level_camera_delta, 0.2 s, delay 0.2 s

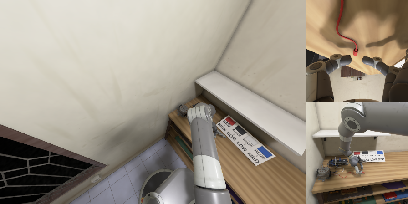R 505 924 308, 17 80 -57, 98 -7 20, 26, tips 0 -26 158, 30 125 157, 0 24 160, -30 125 157. Base. Camera 954, 0 78 62, 100 0 0

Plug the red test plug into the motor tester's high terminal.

R500522500501502500499t500499500m500500500r500500500 B500500500
